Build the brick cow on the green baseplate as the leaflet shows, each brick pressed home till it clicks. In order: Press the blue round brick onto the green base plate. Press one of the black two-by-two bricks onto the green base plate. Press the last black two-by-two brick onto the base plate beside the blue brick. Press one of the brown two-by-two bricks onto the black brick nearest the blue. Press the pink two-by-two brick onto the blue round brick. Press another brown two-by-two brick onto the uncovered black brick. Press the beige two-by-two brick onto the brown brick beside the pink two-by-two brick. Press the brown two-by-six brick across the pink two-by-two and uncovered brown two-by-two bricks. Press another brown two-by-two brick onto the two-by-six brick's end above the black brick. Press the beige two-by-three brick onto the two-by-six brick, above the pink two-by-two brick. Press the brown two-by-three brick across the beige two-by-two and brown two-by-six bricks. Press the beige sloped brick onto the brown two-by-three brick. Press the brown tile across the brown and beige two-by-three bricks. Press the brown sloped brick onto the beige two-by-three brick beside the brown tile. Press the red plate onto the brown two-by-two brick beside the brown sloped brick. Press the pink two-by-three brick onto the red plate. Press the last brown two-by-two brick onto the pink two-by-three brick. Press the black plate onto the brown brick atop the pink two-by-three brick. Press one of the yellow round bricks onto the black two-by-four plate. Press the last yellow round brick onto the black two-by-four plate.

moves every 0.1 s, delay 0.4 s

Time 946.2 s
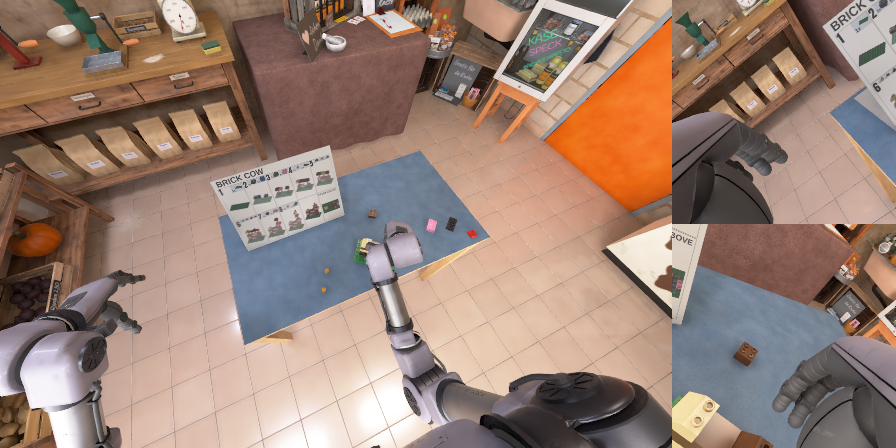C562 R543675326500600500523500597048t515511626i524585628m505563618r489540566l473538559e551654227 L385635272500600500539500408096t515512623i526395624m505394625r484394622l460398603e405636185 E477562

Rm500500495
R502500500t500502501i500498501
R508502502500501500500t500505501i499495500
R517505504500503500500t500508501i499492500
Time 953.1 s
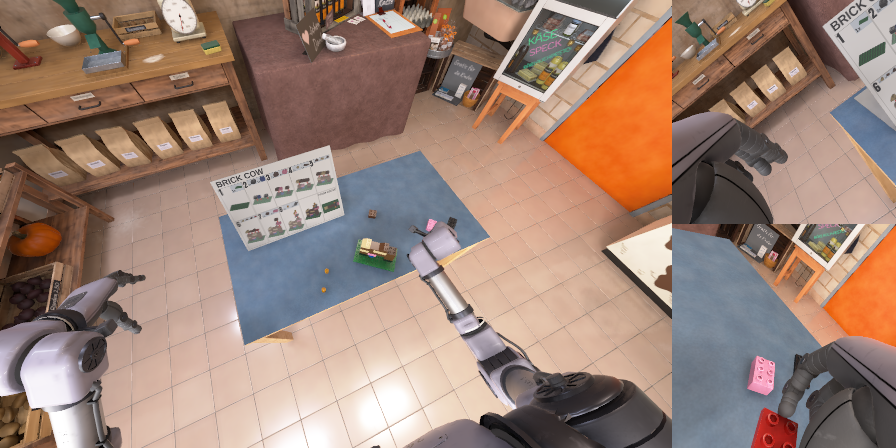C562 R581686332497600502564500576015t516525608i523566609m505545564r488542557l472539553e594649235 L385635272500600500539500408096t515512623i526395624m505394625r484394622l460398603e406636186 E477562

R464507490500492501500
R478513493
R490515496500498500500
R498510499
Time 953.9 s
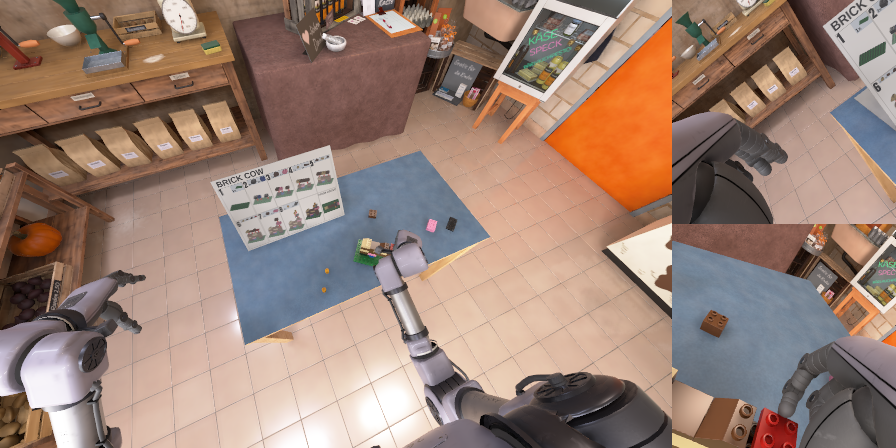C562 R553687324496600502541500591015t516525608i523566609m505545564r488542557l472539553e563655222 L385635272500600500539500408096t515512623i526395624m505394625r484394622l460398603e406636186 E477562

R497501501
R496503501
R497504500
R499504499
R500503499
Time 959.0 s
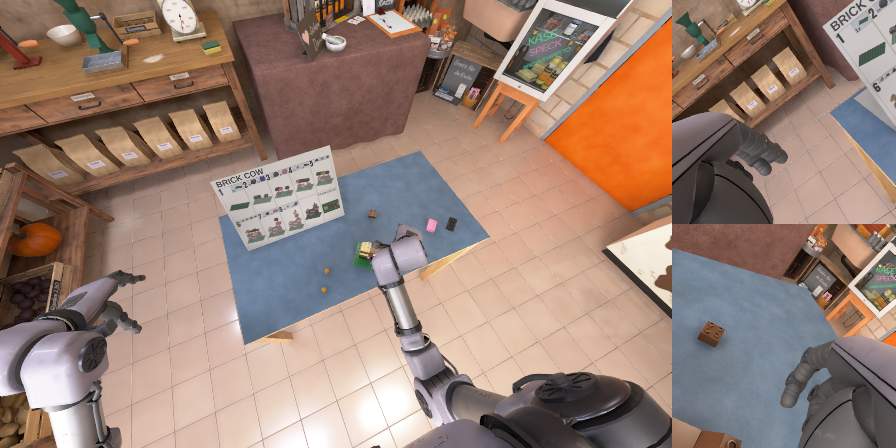C562 R551678324500600500541500591027t515518609i523575610m505544574r489540566l473538559e558655226 L385634272500600500539500408096t515512623i526395624m505394625r484394622l460398603e405636185 E477562

Rm500542509
Rm500519500
Rt500498500
hold
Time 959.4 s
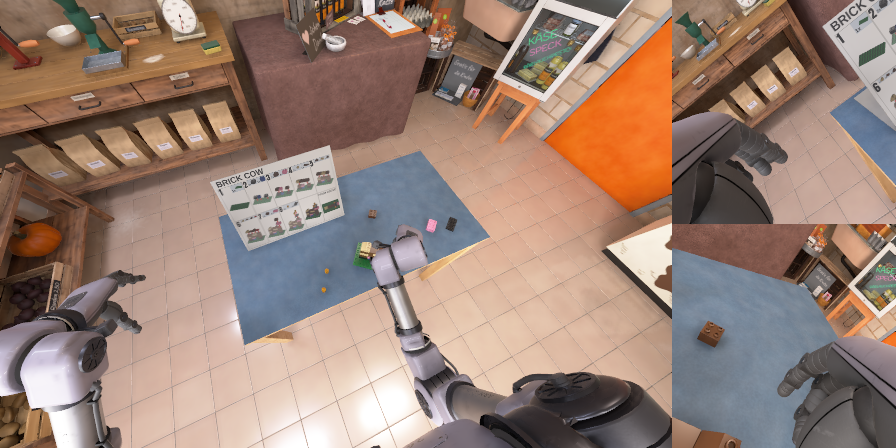C562 R551678324500600500541500591078t515496624i525600625m505577622r489540566l473538559e558655226 L385635272500600500539500408096t515512623i526395624m505394625r484394622l460398603e405636185 E477562

hold
R506503505500496500500t500502500i500496501m500498500
R514506510500491500500t500505501i499493501m500494500
R525510517500483500500t500508502i499490501m500491501
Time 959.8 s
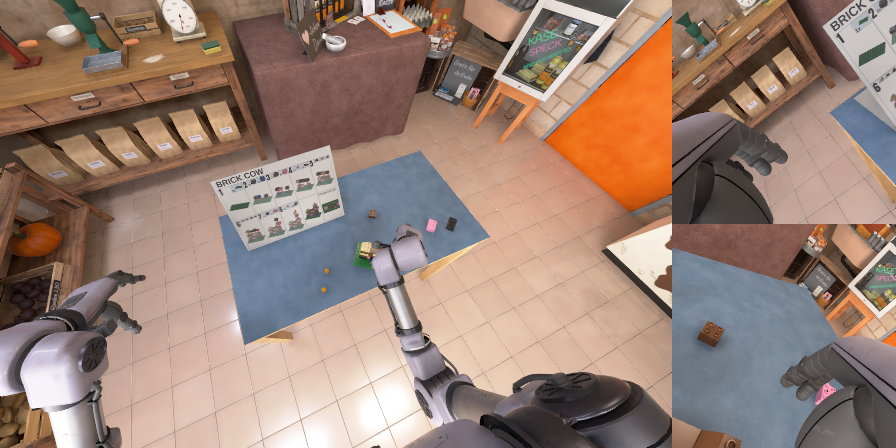C562 R551678324500600500541500591096t515488623i526606624m505606625r489540566l473538559e558655226 L385635272500600500539500408096t515512623i526395624m505394625r484394622l460398603e405636185 E477562

R531513522500476500500t500511501i499490500m500490500
R534515523500470500500t500512501i499490500m500489500
R533515523501466500500t500508499i499489500m500489500
R532514522500464500500t500505499i499489500m500489500
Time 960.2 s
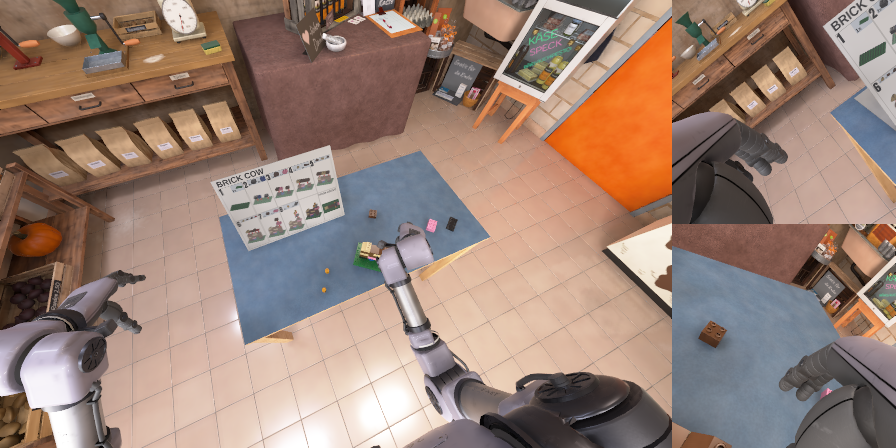C562 R557681328500600500529500596093t515492624i525598626m505601625r489540566l473538559e571655229 L385634272500600500539500408096t515512623i526395624m505394625r484394622l460398603e406636185 E477562

R531514522500463501500t500506500i499489500m500489500
R531513522500464501500t500509500i499490500m500489500
R532514522500464501500t500511500i500495500m500495500
R533514523501465501500t500510500i500496500m500495500
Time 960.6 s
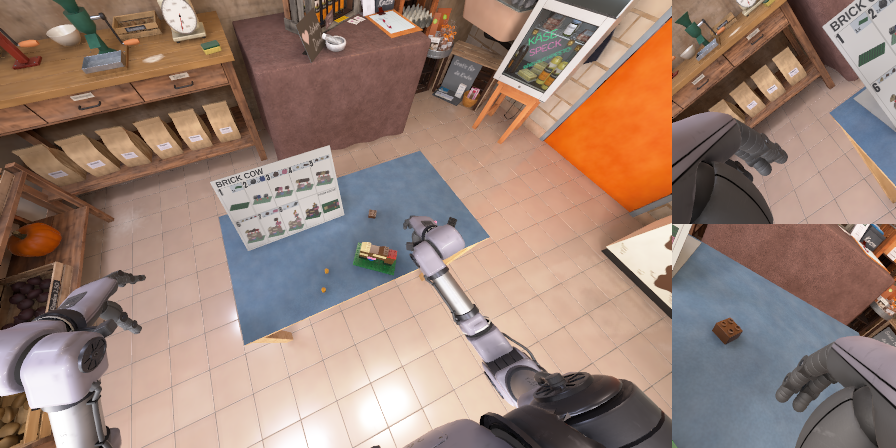C562 R570687338501600499482501598068t515504625i524585626m505588625r489540566l473538559e604644238 L385635271500600500539500408096t515512623i526395624m505394625r484394622l460398603e405636185 E477562

R535514525501465500500t500502500i500497500
R535514525501468500500t500511498i499492498m500491498r500500498l500500498
R530512523500473501500t500501500i500500499m500498500r500499500l500499500
R522510517500480501500t500503500i500501500m500499500
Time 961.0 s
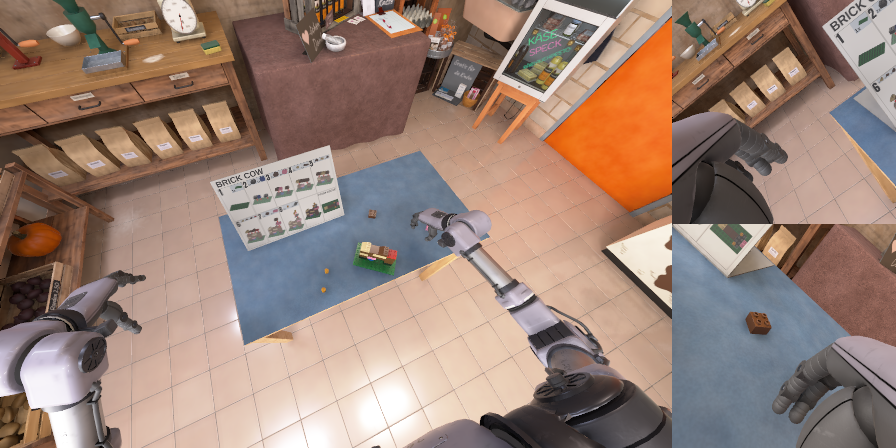C562 R583693347500600499436501577048t515515625i523576626m505578625r489540566l473538559e618631252 L385635272500600500539500408096t515512623i526395624m505394625r484394622l460398603e405636185 E477562

R515508512500487500500t500498501i500504501m500503501r500500501l500500501
R509506505500494499500
Rm500501500
hold
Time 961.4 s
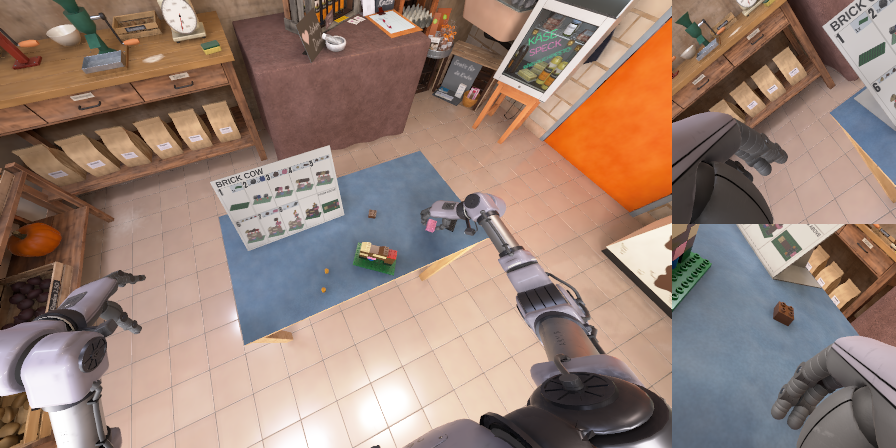C561 R596698356499600500411499546039t515519624i523573625m505573625r489540566l473537559e611627270 L385635272500600500539500408096t515512623i526395624m505394625r484394622l460398603e406636185 E477562

hold
R499507501500499500500
R500513501500498500500
R499516501
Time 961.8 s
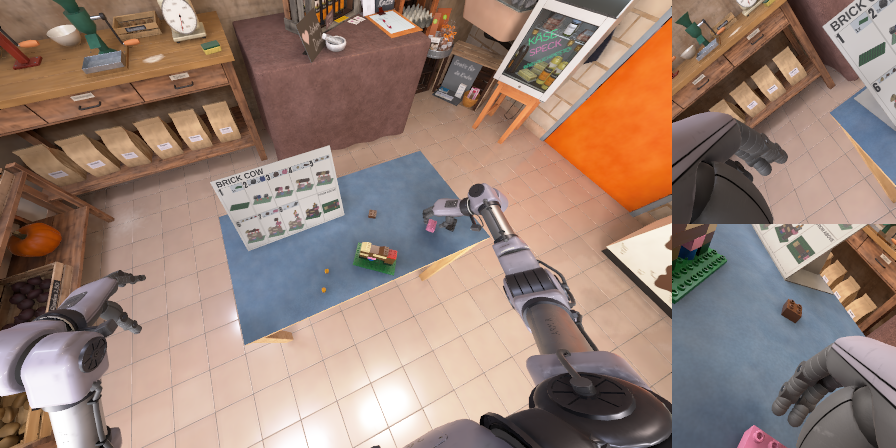C561 R598699357500600500409500542041t515519625i523574625m505575625r489540566l473538559e608626275 L385635271500600500539500408096t515512623i526395624m505394625r484394622l460398603e406636185 E477562

R500514500
R500511500
R500506500
R500503500
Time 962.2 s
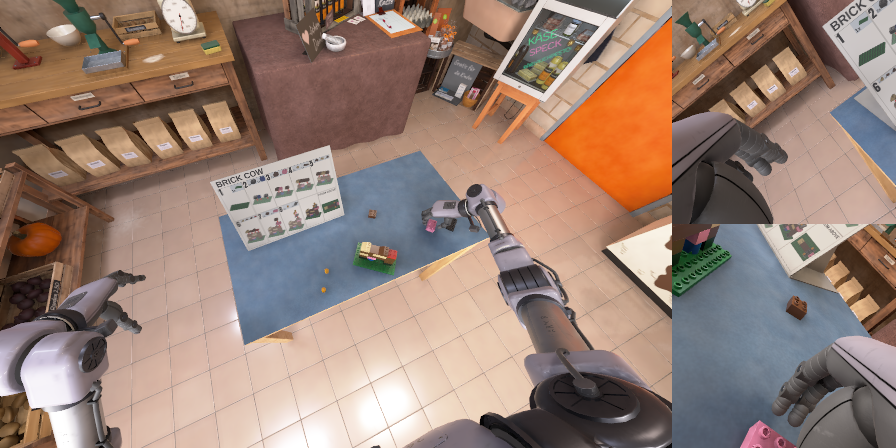C562 R598704358500600500408500540041t515519625i523574625m505575625r489540566l473538559e604627278 L385634272500600500539500408096t515512623i526395624m505394625r484394622l460398603e405636185 E477562

hold
hold
hold
Rt500505500i500497500m500497500
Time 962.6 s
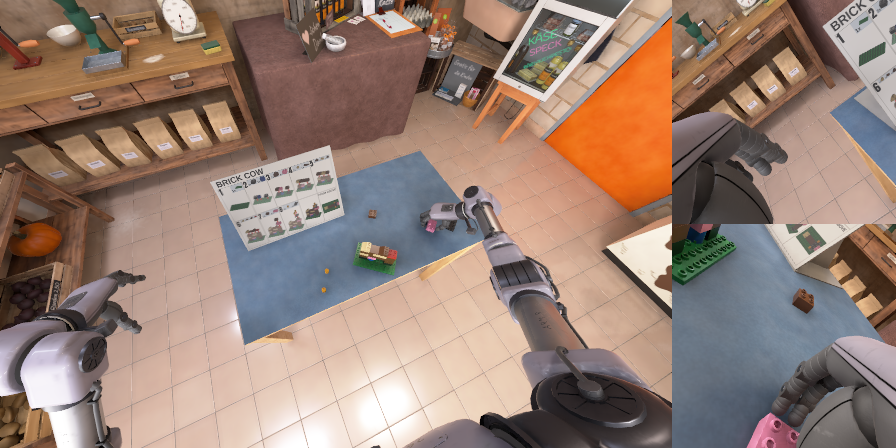C562 R598707358500600500408500540041t515519625i523574625m505575625r489540566l473538559e601627280 L385635272500600500539500408096t515512623i526395624m505394625r484394622l460398603e406636185 E477562

Rt500506500i500495500m500495500
Rt500506500
Rt500506500i500495500m500495500
Rt500505500i500495500m500495500
Rt500500499i500499500m500495500
Rt500508498i500497499m500498499
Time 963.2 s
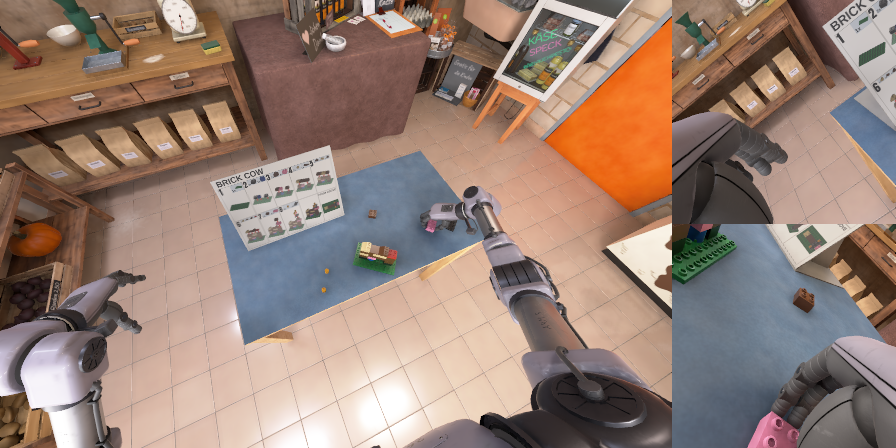C562 R598707358500600500408500540032t515524625i523570625m505571625r489540566l473538559e601627280 L385635272500600500539500408096t515512623i526395624m505394625r484394622l460398603e405636185 E477562

Rt502522494i499491498m500493497r500500498l500500498
Rt503534488i499485496m500488495r500500497
Rt504534487i499483495m500485494l500500497
R499495500t504534486i498481494m500483493r500500497
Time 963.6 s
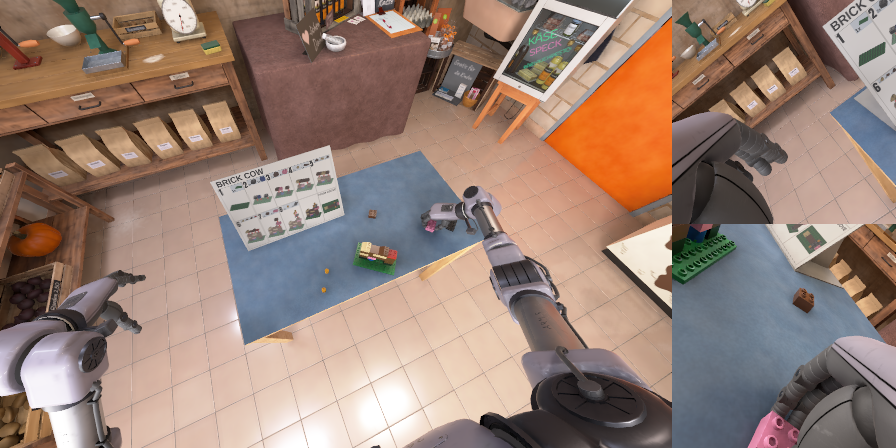C562 R598707358500600500408500540029t515524625i522568625m505568626r489540566l473538559e601627280 L385635272500600500539500408096t515512623i526395624m505394625r484394622l460398603e405636185 E477562

R497486498t504533487r500500497l500500498
R493480494500504500500l500500498
R484477488500510500500r500500497l500500498
R476476482500516500500
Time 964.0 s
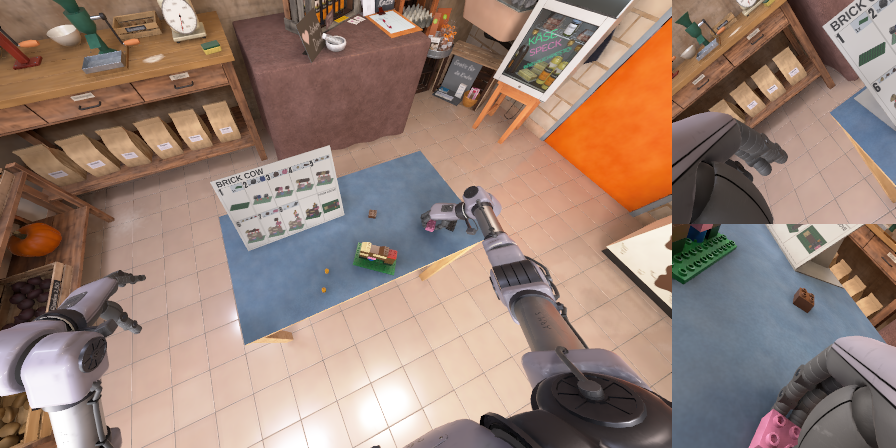C562 R598706358500600500408500540026t515528624i522569626m505568625r489540563l473538557e602627279 L385635272500600500539500408096t515512623i526395624m505394625r484394622l460398603e405636185 E477562

R468477477500525500500t505533486r500501497l500501498
R464479475500532501500
R461480473500536502500
R462481474501537501500r500501498l500501498
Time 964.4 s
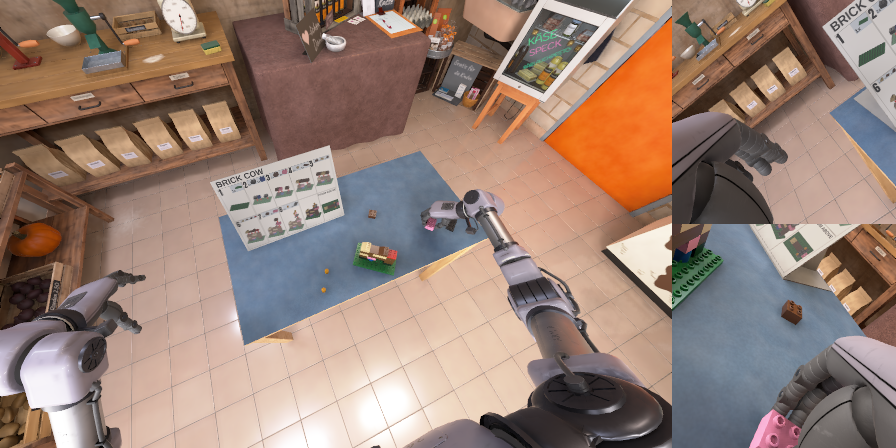C561 R592697353501600500414501552026t514528624i522568625m505568625r489540559l473538554e614628265 L385635272500600500539500408096t515512623i526395624m505394625r484394622l460398603e405636185 E477562

R463482476501539501500
R465482478501539501500
R464482477500538500500
R463482475500537499500
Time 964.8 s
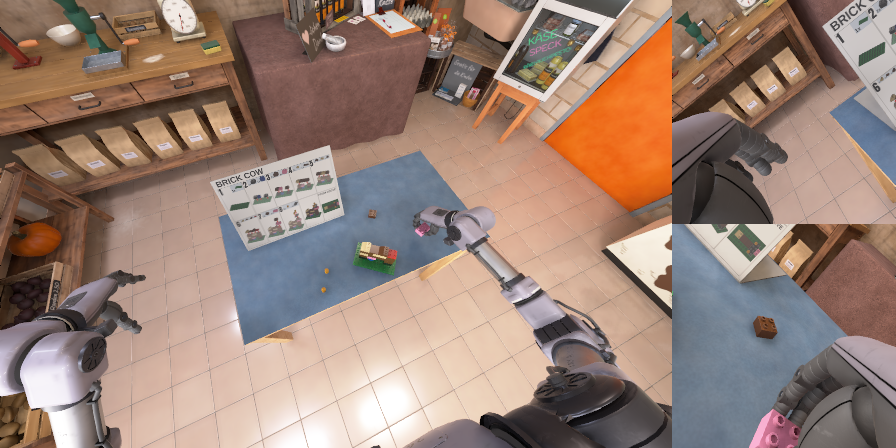C562 R577688342501600499448501586026t514528624i522568626m505568625r488541557l473539553e617633246 L385635272500600500539500408096t515512623i526395624m505394625r484394622l460398603e405636185 E477562

R462486474499533500500
R464493475499526500500
R475504483499515499500
R485512490
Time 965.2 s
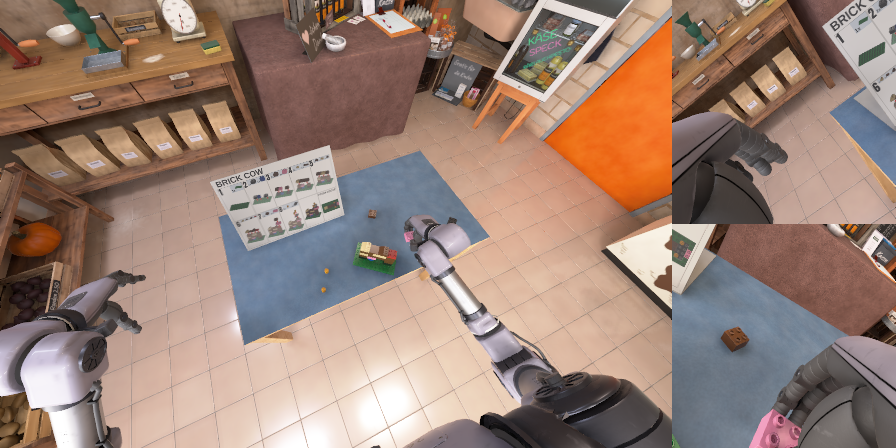C562 R563681332500600501500499600026t514528624i522568626m505568625r488542556l472539551e591650233 L385635272500600500539500408096t515512623i526395624m505394625r484394622l460398603e406636186 E477562

R494510497
Rt506533487r500501500l500501499
hold
hold
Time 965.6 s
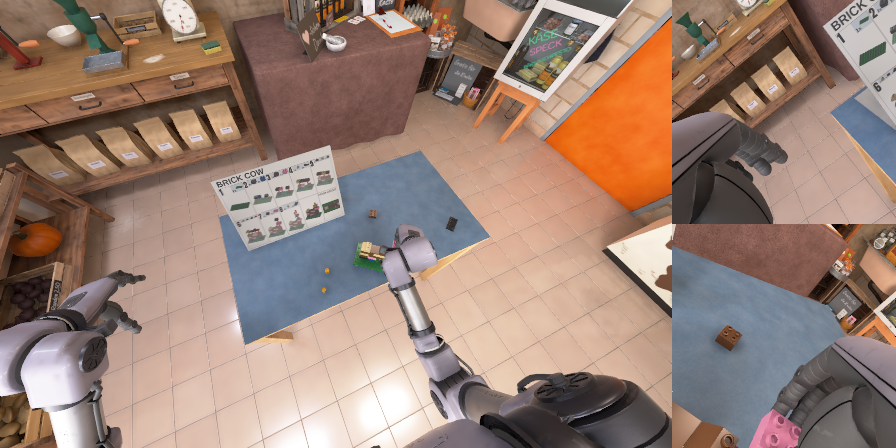C562 R552681325500600500525500597026t514528624i522568626m505568625r488542556l472539551e564655225 L385634271500600500539500408096t515512623i526395624m505394625r484394622l460398603e406636186 E477562

R500494495500501500500
R499489491
R499497491500501500500
R499509494
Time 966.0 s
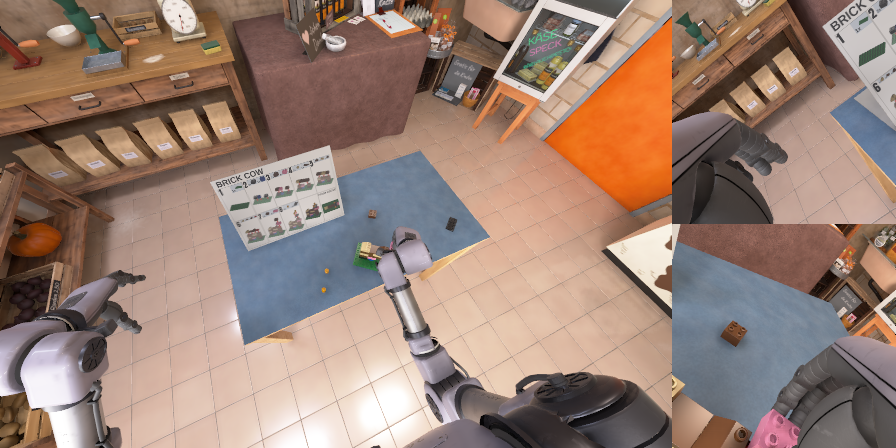C561 R551682325500600500525500597026t516528624i522568626m505568625r488543556l472540550e563655224 L385635272500600500539500408096t515512623i526395624m505394625r484394622l460398603e405636185 E477562

R500510497
hold
hold
R498500500500498500500
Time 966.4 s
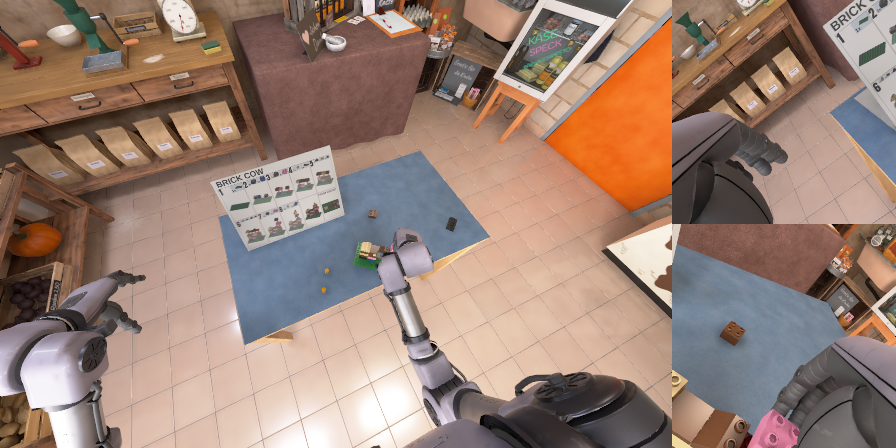C562 R551680322500600500526500596026t516528624i522568626m505568625r488543556l472540550e562655222 L385635272500600500539500408096t515512623i526395624m505394625r484394622l460398603e406636185 E477562

R497501499500497501500
R497503498500497501500
R498504499
R499504499500499500500
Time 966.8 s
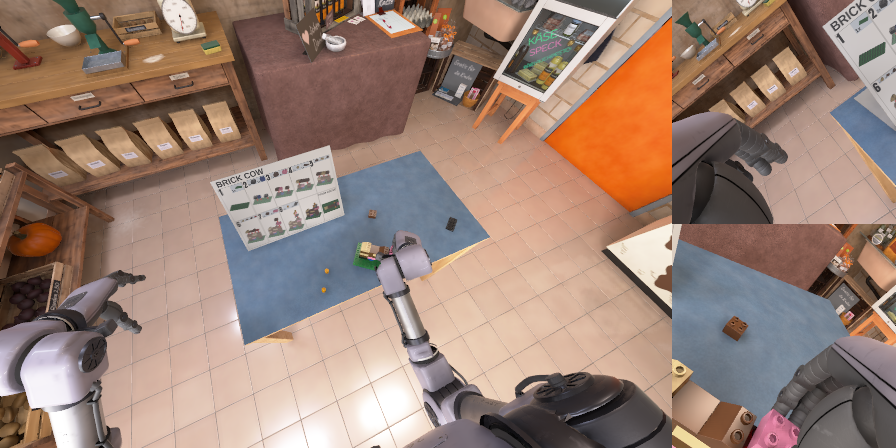C561 R551682321500600500526500596026t516528624i522568626m505568625r488543556l472540550e562655221 L385635272500600500539500408096t515512623i526395624m505394625r484394622l460398603e405636185 E477562

R499502499
R499501498
hold
R500501501
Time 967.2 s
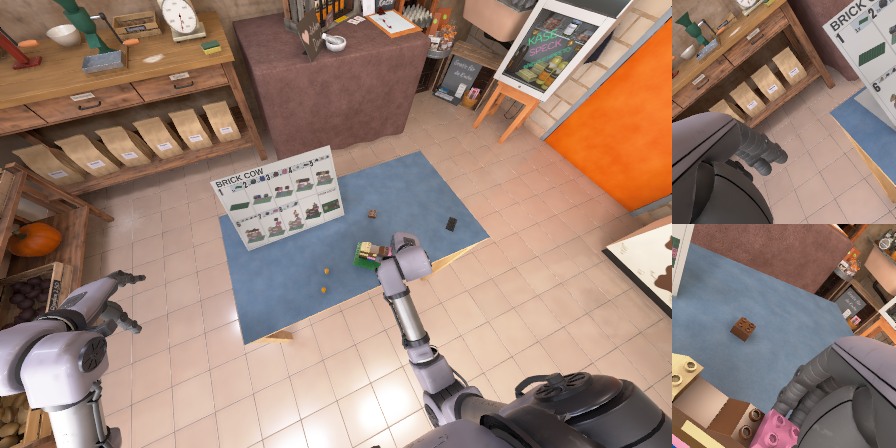C562 R550684321499600500523500597026t516528624i522568626m505568625r488543556l472540550e562655220 L385635272500600500539500408096t515512623i526395624m505394625r484394622l460398603e405636185 E477562

R501501503
hold
R500502500
R500504498
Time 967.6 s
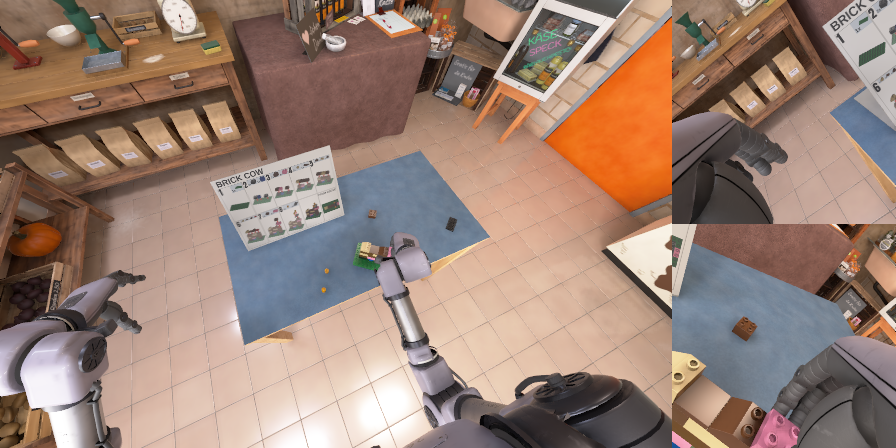C561 R549684320499600500523500597026t516528624i522568625m505568625r488543556l472540550e561655219 L385635271500600500539500408096t515512623i526395624m505394625r484394622l460398603e405636185 E477562

R500506498t503533487
R500508497
R500509497
R500508497
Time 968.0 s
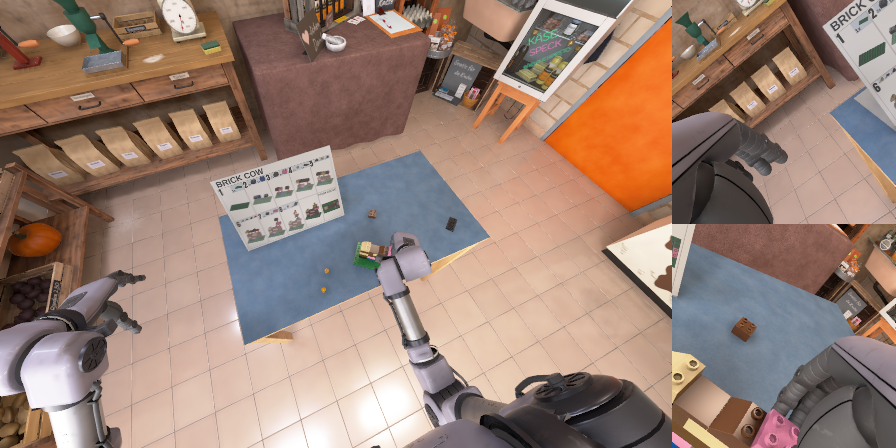C561 R550684321499600501523500597025t516528624i522568625m505568625r488543556l472540550e562655220 L385635272500600500539500408096t515512623i526395624m505394625r484394622l460398603e405636185 E477562

hold
R500505497
R500503498
R500502498
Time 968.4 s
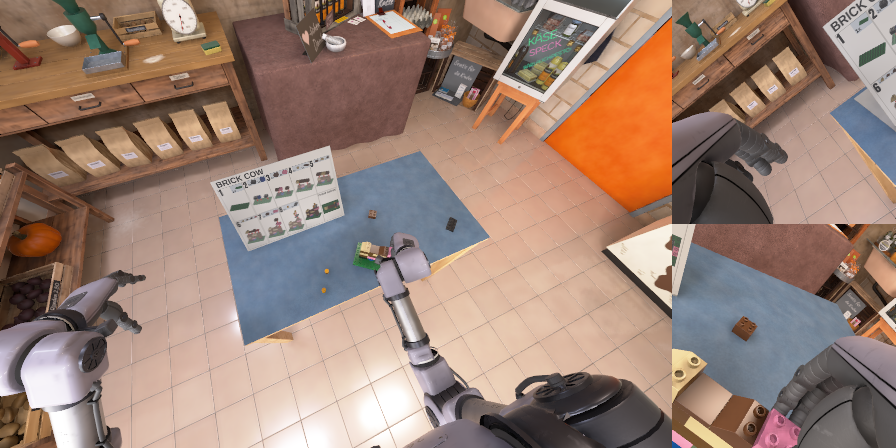C561 R550685321499600501523499597025t515528624i522568625m505568625r488543556l472540550e562655219 L385635272500600500539500408096t515512623i526395624m505394625r484394622l460398603e406636185 E477562

hold
hold
hold
R500502499t502517495i499490497m500492497
R500501500t500501500i500499500m500499500
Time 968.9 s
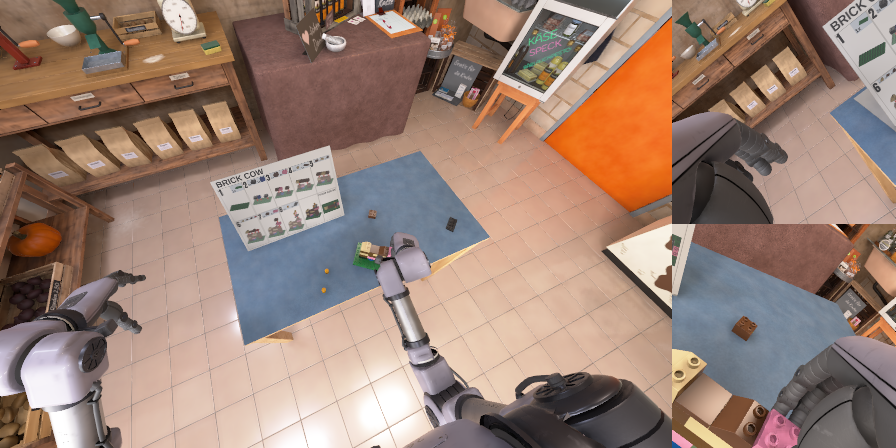C561 R550685321499600501523499597025t515528624i522568625m505568625r488543556l472540550e562655219 L385634272500600500539500408096t515512623i526395624m505394625r484394622l460398603e405636185 E477562

Rt500499500i500501500m500501500
R500500500
R500499499t500500499i500501500m500501500
R500497499i500501500m500501500
R500492500t500496500i500505500m500505500
R500488501t500491500i501508500m500508500r500498505l500499504
R499484502t500493500i501506500m500506500r500497506l500499505
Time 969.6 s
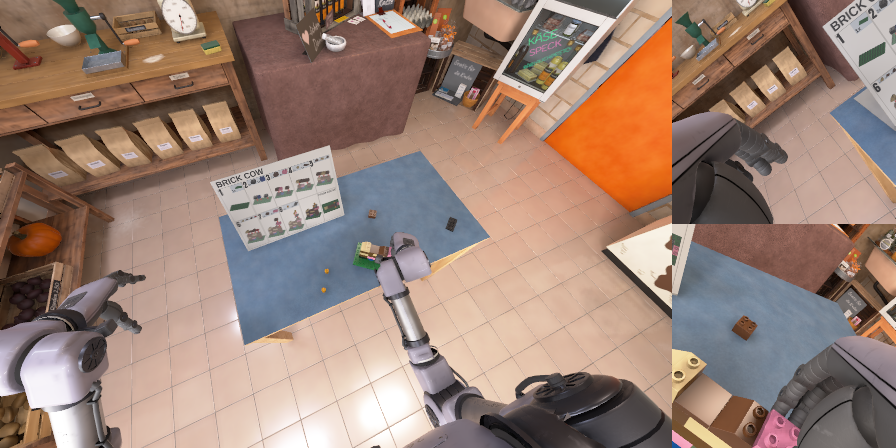C561 R550685321499600500523500597030t515525625i523570626m505569625r488543556l472540550e562655219 L385635272500600500539500408096t515512623i526395624m505394625r484394622l460398603e405636185 E477562

R499482504t500496500i500501500m500502500r500497507l500499505
R497482515m500499500r500499506l500499504
R495486527t500501500l500499504
R492498539500499500500l500499503
